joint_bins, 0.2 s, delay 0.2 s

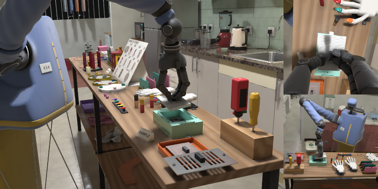R joints 126 29 -119 108 -62 29 131, 731 -81 981, -2 15 -99, 79 60 8, 5, tips 0 -14 176, 15 14 177, -15 14 177. Torso joints 553. Base. Camera 950 -1260 1300, -27 93 -25, 96 27 -4

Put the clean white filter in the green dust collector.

125 128 128 127 128 126 128 0 128 128 128 128 128 128 128 128 128 128 128 128 128
